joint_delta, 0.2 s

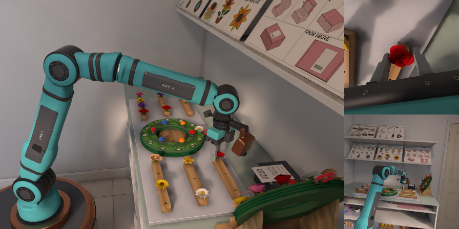R joints 7 17 85 0 78 38, 823 -100 896, 0 -1 -100, 71 71 -1, 45. Base. Camera 629 -953 1499, 2 89 -46, 100 0 4

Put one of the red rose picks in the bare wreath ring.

R498495478500527502493 B500500500
